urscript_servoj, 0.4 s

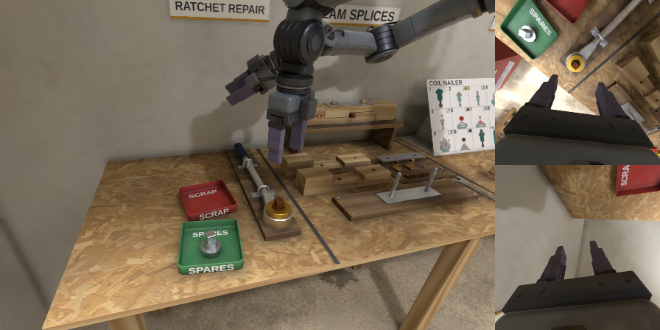R joints 49 34 -55 86 -21 -56 58, 726 -203 267, 82 -6 -57, -14 94 -31, 46. L joints 88 -4 -107 45 -76 11 -77, 593 13 207, 0 0 -100, -62 -78 0, 72. Torso joints 528. Base. Camera 667 516 443, 1 -88 -48, -100 -3 4
servoj([0.8550, 0.5888, -0.9521, 1.5053, -0.3734, -0.9734, 1.0120]) # right
rq_move(129) # right
servoj([1.5411, -0.0738, -1.8701, 0.7901, -1.3331, 0.1885, -1.3493]) # left
rq_move(60) # left
set_torso([0.528])
set_base([0.000, 0.000, 0.0000])

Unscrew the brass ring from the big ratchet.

servoj([0.8567, 0.5883, -0.9402, 1.5110, -0.3895, -0.9797, 1.0160]) # right
servoj([1.5483, -0.0701, -1.8654, 0.7973, -1.3392, 0.1892, -1.3475]) # left
set_torso([0.484])
set_base([0.000, 0.000, 0.0002])
